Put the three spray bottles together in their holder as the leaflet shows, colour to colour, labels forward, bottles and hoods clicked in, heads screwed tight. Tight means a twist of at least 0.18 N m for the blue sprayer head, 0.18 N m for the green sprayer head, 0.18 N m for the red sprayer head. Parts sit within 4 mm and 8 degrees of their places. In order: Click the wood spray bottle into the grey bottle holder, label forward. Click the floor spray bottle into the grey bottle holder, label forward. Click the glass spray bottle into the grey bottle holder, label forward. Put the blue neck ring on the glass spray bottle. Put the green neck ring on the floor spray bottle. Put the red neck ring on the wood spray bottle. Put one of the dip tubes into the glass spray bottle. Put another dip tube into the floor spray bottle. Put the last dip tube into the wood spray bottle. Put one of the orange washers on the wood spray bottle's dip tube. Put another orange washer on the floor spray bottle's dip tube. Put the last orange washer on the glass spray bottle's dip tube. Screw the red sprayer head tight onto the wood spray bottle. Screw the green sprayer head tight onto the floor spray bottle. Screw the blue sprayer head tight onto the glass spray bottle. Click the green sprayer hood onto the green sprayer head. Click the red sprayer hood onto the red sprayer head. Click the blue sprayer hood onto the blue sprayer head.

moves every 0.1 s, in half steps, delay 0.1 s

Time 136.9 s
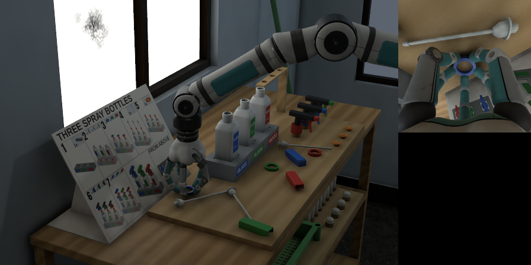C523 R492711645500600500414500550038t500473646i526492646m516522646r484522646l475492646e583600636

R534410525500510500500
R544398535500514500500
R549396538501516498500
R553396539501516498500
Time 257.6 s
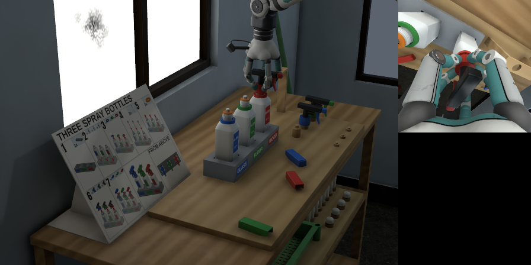C523 R547667729500600500583500556030t500478646i523491647m517516646r490521646l478496646e619565668

Ri500500499m500500499r499500499
Rt500500499i500501499m500500499r499500499l500499499
Rt500497499i503500499m501502499r498502499l498498499
Rt500492500i507499500m502507500r494505500l494496500
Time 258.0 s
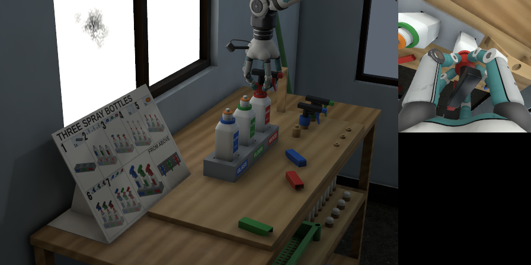C523 R547667729500600500583500555034t500476646i524490647m519517646r489523646l475496646e619565668

Rt500488501i510499500m503511501r492507501l489493500
R503500499t500490501i509499500m503510501r492506501
Rr494504500l494496500
Rm501504500
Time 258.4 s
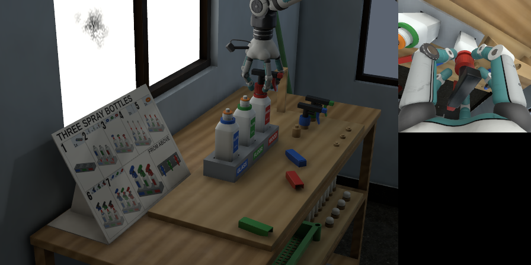C523 R547667729500600500583500555054t500464647i533489646m521527646r481529646l466490646e619565668

R500492500m500502500
R497468501
R494442505
R497424503
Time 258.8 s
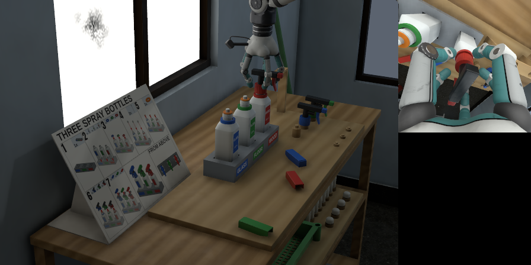C523 R546663729500600500583500555058t500463647i535488646m522530646r479530646l465489646e619565668

R503420503500494500500
R517434514500468500500r499498500
R531458528498442499500
R538480539498424499500
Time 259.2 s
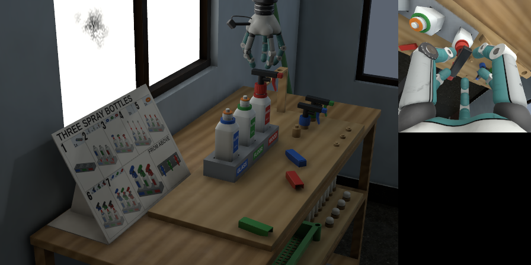C523 R548648732500600500573500569058t500463647i535488646m522530646r478530646l464489646e622561666

R543496543497416501500
R543508543499410502500
R544518541500408500500
R544528539500408500500
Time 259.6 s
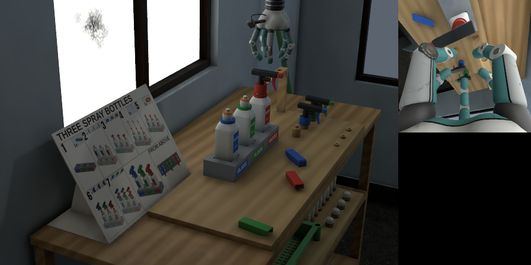C523 R557648741500600499516501599058t500463647i535488646m522530646r478530646l464489646e626561670

R544534539502406501500
R544536539502406501500
R543536538502408501500
R541538538500408500500
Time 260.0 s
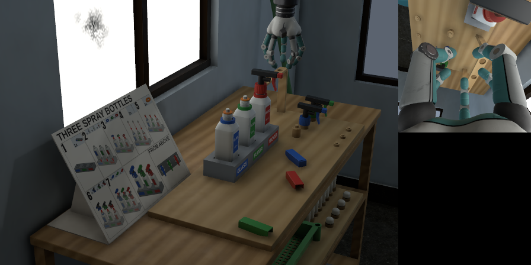C523 R566656750500600499447501585058t500463647i535488646m522530646r478530646l464489646e628563674

R543538538500406500500
R543538538502406501500
R543538536502408501500
R543538536500408500500
